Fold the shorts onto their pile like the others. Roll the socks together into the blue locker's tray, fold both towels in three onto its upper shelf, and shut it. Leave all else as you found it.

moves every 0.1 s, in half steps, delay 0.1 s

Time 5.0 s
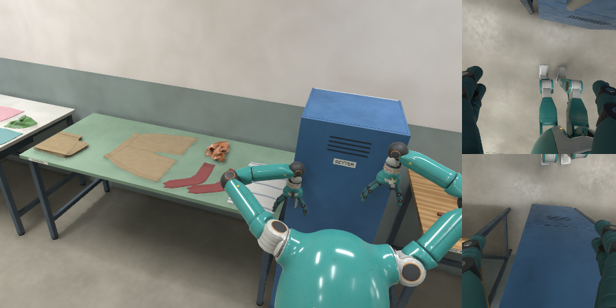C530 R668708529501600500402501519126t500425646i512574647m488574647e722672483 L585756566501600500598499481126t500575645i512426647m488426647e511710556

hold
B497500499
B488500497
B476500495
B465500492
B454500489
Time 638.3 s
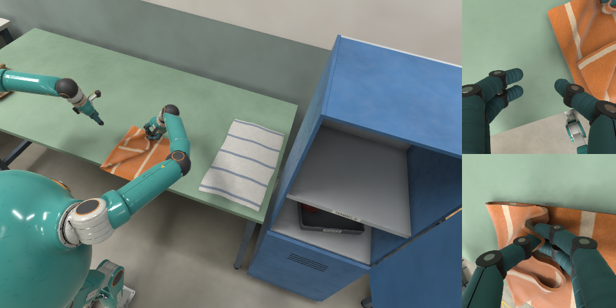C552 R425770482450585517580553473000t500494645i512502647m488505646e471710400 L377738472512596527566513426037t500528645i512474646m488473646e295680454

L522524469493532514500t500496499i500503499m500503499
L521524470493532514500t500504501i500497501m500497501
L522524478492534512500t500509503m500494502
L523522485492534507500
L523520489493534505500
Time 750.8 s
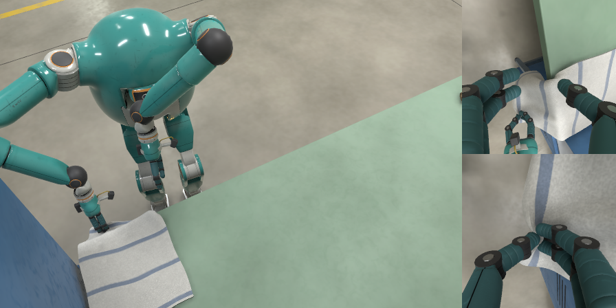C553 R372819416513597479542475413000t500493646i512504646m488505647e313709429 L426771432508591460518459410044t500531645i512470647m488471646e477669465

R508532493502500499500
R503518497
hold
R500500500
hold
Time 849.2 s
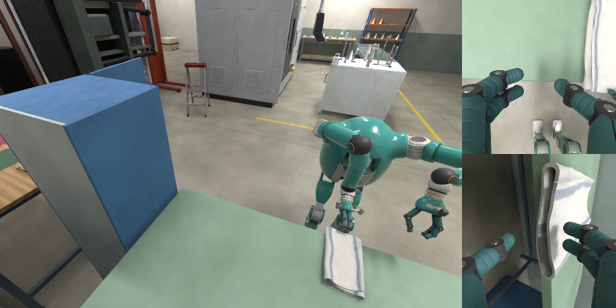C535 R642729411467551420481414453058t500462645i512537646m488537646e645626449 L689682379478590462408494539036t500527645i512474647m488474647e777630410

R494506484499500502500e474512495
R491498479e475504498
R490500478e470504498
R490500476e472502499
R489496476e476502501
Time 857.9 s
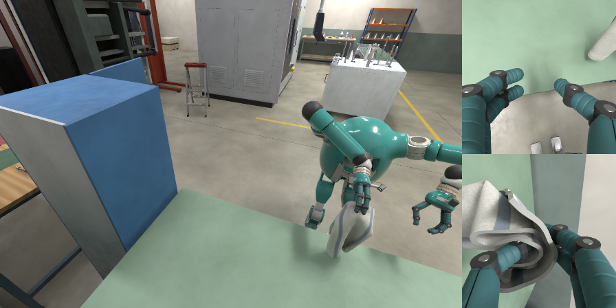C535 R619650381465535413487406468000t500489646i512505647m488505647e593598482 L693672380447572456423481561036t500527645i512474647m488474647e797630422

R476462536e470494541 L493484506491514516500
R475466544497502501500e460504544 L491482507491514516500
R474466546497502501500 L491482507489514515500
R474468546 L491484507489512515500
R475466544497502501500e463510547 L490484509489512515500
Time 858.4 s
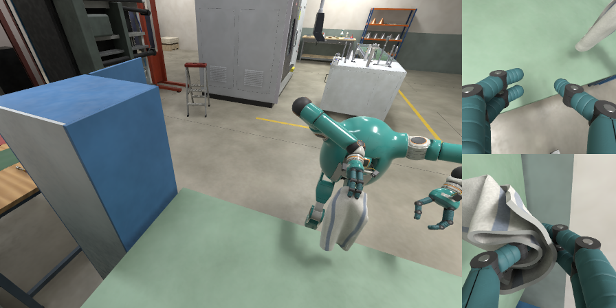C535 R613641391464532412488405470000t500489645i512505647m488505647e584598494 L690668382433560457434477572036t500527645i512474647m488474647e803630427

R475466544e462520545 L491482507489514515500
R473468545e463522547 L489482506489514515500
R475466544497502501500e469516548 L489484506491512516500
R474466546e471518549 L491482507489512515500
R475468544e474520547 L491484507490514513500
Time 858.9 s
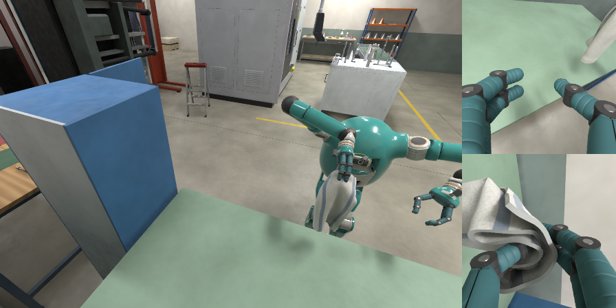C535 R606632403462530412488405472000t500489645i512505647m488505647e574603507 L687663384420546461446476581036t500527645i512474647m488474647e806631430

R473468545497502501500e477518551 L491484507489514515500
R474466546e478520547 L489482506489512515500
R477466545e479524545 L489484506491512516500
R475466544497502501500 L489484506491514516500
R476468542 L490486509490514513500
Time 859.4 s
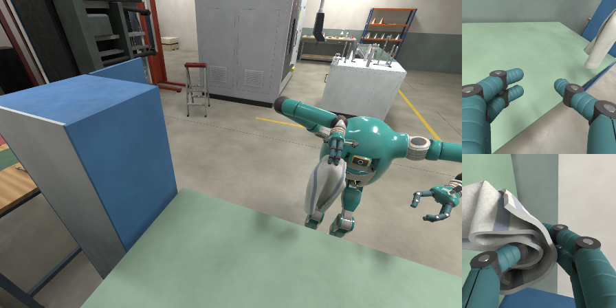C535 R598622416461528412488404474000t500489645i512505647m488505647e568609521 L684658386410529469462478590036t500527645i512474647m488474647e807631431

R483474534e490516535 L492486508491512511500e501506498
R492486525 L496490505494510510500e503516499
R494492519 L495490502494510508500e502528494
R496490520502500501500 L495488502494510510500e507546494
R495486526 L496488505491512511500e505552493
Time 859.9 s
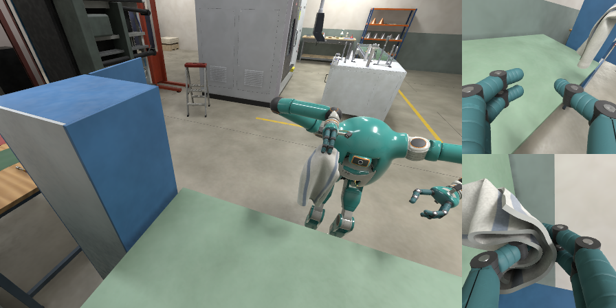C535 R595617423461528412489404475000t500489645i512505647m488505647e567611528 L682654387405518475472481594036t500527645i512474647m488474647e808637430

R493486532 L495484507490514513500
R492482536501500498500 L492478508489516517500
R492482540 L493480506488516519500
R490480544503500499500 L494476504485518520500
R489478547 L494474504484518522500
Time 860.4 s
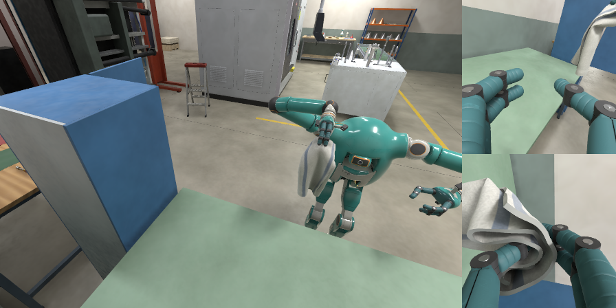C535 R593613432461529413488404474000t500489645i512505647m488505647e566615537 L681649389401503486486488598036t500527645i512474647m488474647e806660427

R489478547 L494476504486518522500
R490478546503500499500 L494476504486518522500
R491480542 L494478504487518521500
R495488526 L497486503493510512500
R498496510
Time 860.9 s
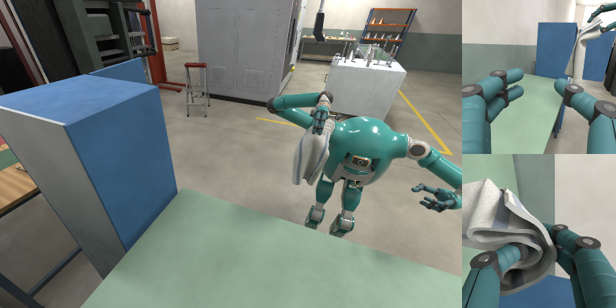C535 R590607444461531413487405472000t500489645i512505647m488505647e565619545 L680642390401483503503499600036t500527645i512474647m488474647e796682424

R500498500 L499500502499500502500
hold
hold
hold
hold
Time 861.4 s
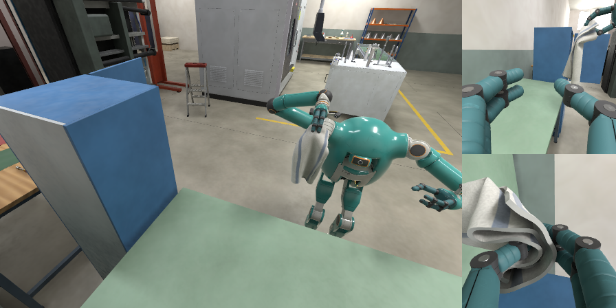C535 R590607445461531413487405472000t500489645i512505647m488505647e565619545 L680642390402482503503500600036t500527645i512474647m488474647e796683424

hold
hold
hold
hold
hold
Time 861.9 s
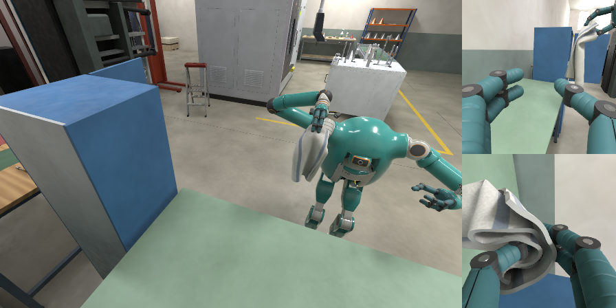C535 R590607445461531413487405472000t500489645i512505647m488505647e565619545 L680642390402482503503500600036t500527645i512474647m488474647e796682424

hold
hold
hold
hold
hold
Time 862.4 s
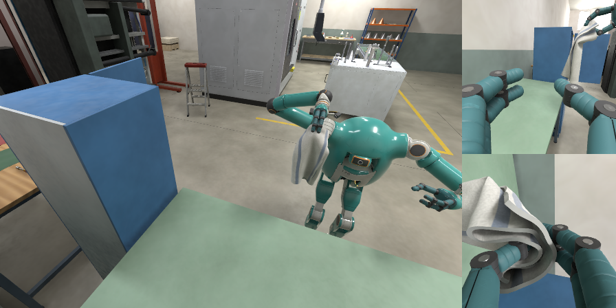C535 R590607445461531413487405472000t500489645i512505647m488505647e565619545 L680642390402482503503500600036t500527645i512474647m488474647e796682424

hold
hold
hold
hold
hold
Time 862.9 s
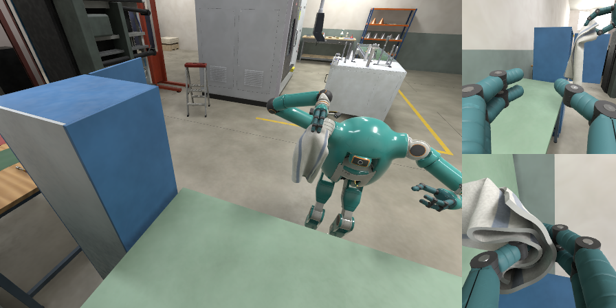C535 R590607445461531413487405472000t500489645i512505647m488505647e565619545 L680642390402482503503500600036t500527645i512474647m488474647e796682424

hold
hold
hold
hold
hold
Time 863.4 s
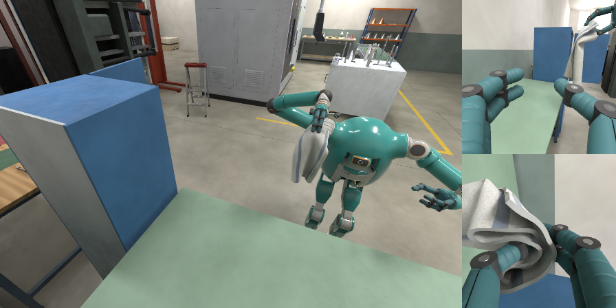C535 R590607445461531413487405472000t500489645i512505647m488505647e565619545 L680642390402482503503500600036t500527645i512474647m488474647e796682424

hold
hold
hold
hold
hold
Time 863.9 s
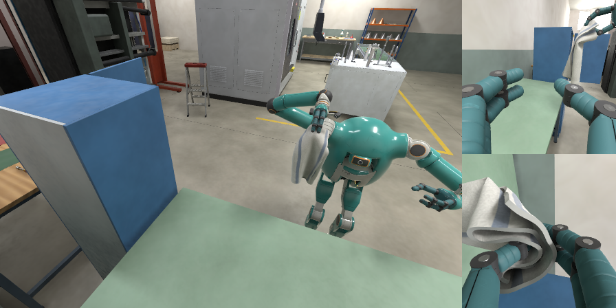C535 R590607445461531413487405472000t500489645i512505647m488505647e565619545 L680642390402482503503500600036t500527645i512474647m488474647e796682424

hold
hold
hold
hold
hold
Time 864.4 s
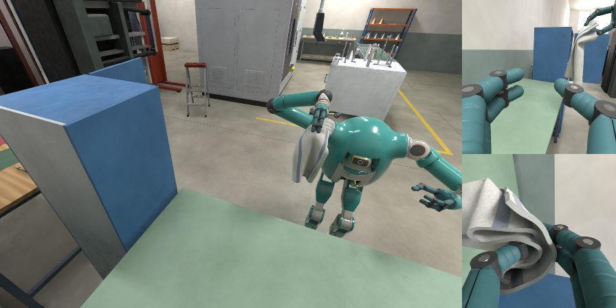C535 R590607445461531413487405472000t500489645i512505647m488505647e565619545 L680642390402482503503500600036t500527645i512474647m488474647e796682424

hold
hold
hold
hold
hold
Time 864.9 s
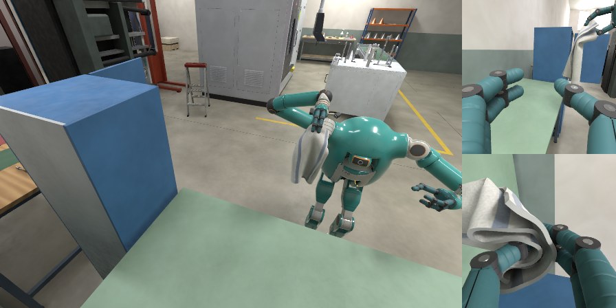C535 R590607445461531413487405472000t500489645i512505647m488505647e565619545 L680642390402482503503500600036t500527645i512474647m488474647e796682424

hold
hold
hold
hold
hold
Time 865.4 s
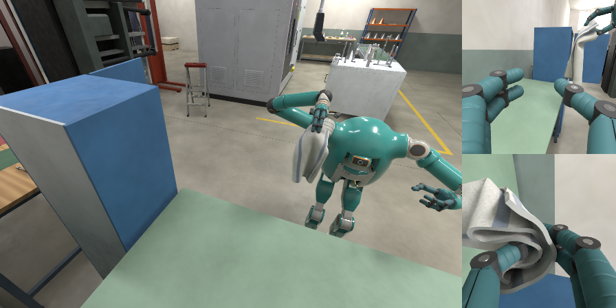C535 R590607445461531413487405472000t500489645i512505647m488505647e565619545 L680642390402482503503500600036t500527645i512474647m488474647e796682424

hold
hold
hold
hold
hold
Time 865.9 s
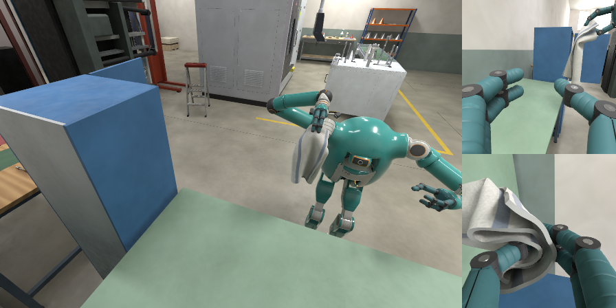C535 R590607445461531413487405472000t500489645i512505647m488505647e565619545 L680642390402482503503500600036t500527645i512474647m488474647e796682424

hold
hold
hold
hold
hold
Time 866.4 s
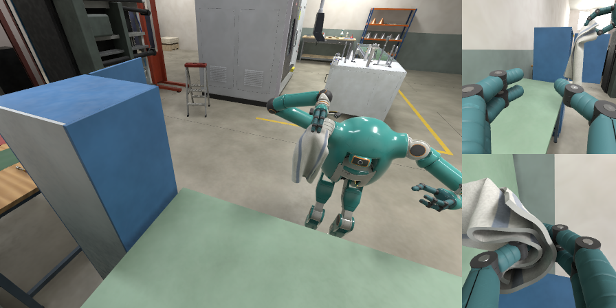C535 R590607445461531413487405472000t500489645i512505647m488505647e565619545 L680642390402482503503500600036t500527645i512474647m488474647e796682424

hold
hold
hold
hold
B500499500
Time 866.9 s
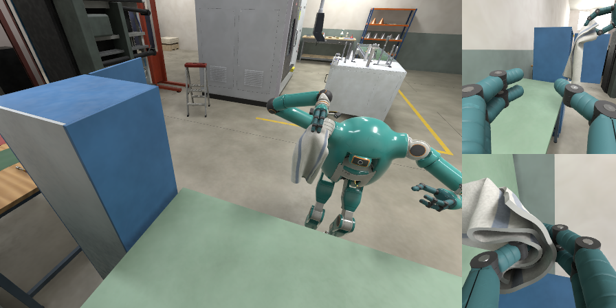C535 R590607445461531413487405472000t500489645i512505647m488505647e565619545 L680642390402482503503500600036t500527645i512474647m488474647e796682424

B499496500
B497491500
B496485500
B494479500
B493475500
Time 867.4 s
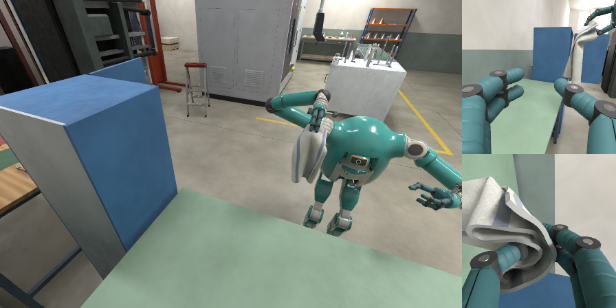C535 R587607447461531413487405472000t500489645i512505647m488505647e560619548 L676642393402482503504500600036t500527645i512474647m488474647e791682428

B492472501
B491469501
B490466500
B490465500
B490464501
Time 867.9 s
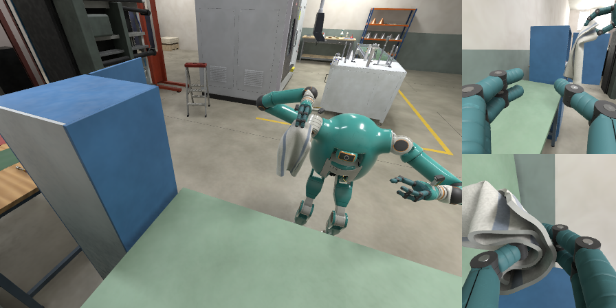C535 R571607460461531413487405472000t500489645i512505647m488505647e546619559 L661642405402482503503500600036t500527645i512474647m488474647e777682440

B490464501
L501500498 B490465500
B491467500
B492469500
B492473500
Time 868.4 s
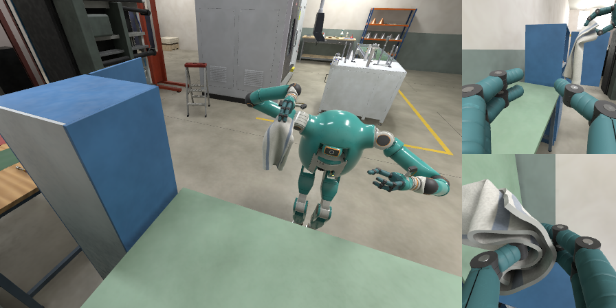C535 R556607471461531413487405472000t500489645i512505647m488505647e531619571 L645642417402482503503500600036t500527645i512474647m488474647e761682451

B493477500
B495481501
B496486501
B498492500
hold
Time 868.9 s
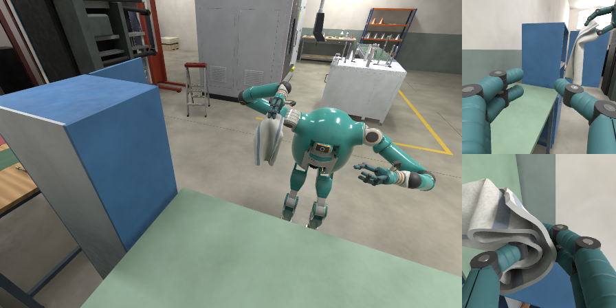C535 R548607477461531413487405472000t500489645i512505647m488505647e523619577 L638642423402482503503500600036t500527645i512474647m488474647e754682457

B500499500
B500497500
B500494500
B500491500
B500489500
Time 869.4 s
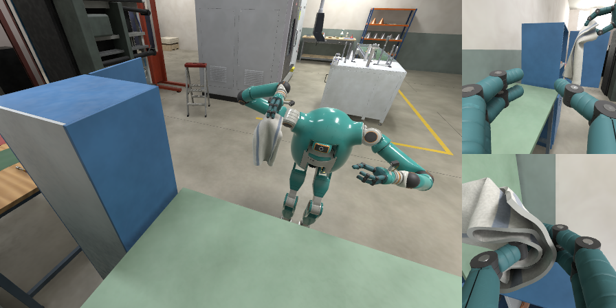C535 R547607477461531413487405472000t500489645i512505647m488505647e521619578 L636642423402482503503500600036t500527645i512474647m488474647e752682458

B500487500
B501485500
B501483500
B501481500
B500479500
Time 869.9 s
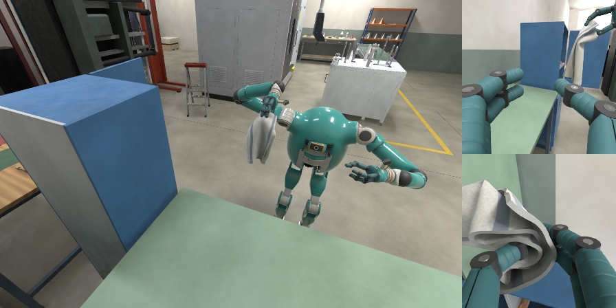C535 R538607480461531413487405472000t500489645i512505647m488505647e513619580 L628642426402482503503500600036t500527645i512474647m488474647e744682461

B500476500
B501474500
B501473500
B501472500
B501470500
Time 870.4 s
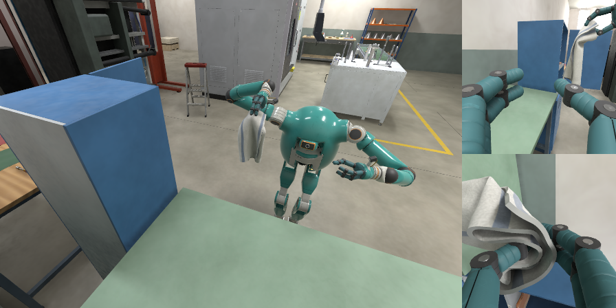C535 R525607485461531413487405472000t500489645i512505647m488505647e500619585 L614642431402482503503500600036t500527645i512474647m488474647e730682466

B501468500
B501467500
B501466500
B501464500
B501463500
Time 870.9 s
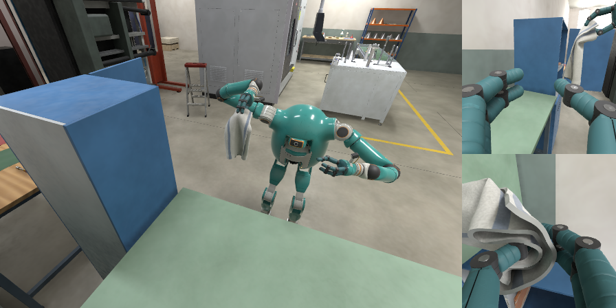C535 R510607491461531413487405472000t500489645i512505647m488505647e482619592 L599642437402482503503500600036t500527645i512474647m488474647e713682472

B502462500
B502462500
B501461501
B501460501
B501460500
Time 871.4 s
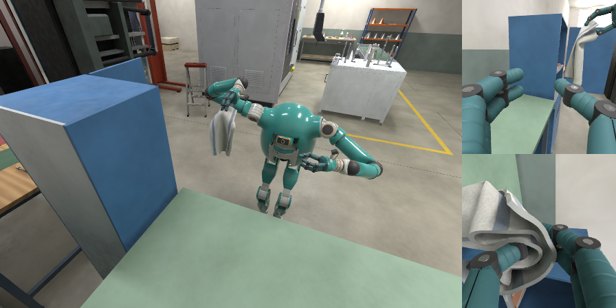C535 R490607498461531413487405472000t500489645i512505647m488505647e462619599 L580642444402482503503500600036t500527645i512474647m488474647e694682480

B501460499
B501460500
B502460500
B502460500
B501460500
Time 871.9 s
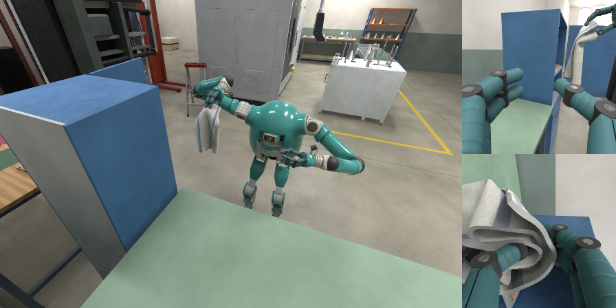C535 R469607506461531413487405472000t500489645i512505647m488505647e442619606 L559642452402482503503500600036t500527645i512474647m488474647e673682487

B501461500
B501461500
B501462500
B501463500
B502464500
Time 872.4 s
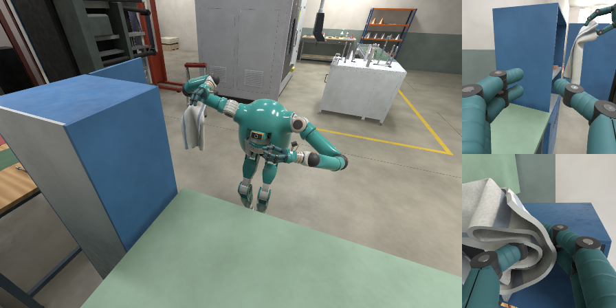C535 R449607513461531413487405472000t500489645i512505647m488505647e422619614 L539642459402482503503500600036t500527645i512474647m488474647e653682495

B502465500
B501466500
B501467501
B501469501
B501471500
